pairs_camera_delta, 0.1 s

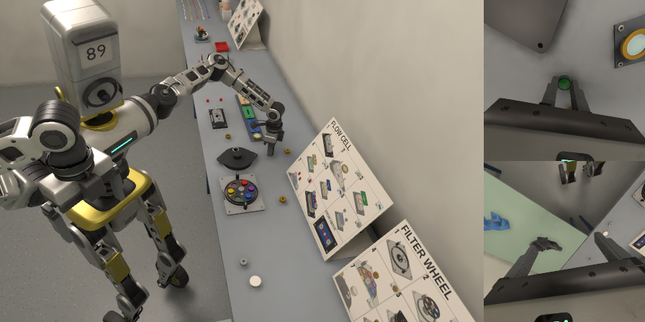R -281 100 643, -3 73 68, 55 -56 62, 110. L 126 -43 1468, -4 73 68, 32 -64 70, 24. Base. Camera 1833, 3 -73 -68

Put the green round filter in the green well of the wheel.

L: position x=+0 y=-5 z=-5 rotation rx=+0.0 ry=+0.1 rz=+0.0 grip=-24 | base forward=+0 left=+0 turn_left=+0.0
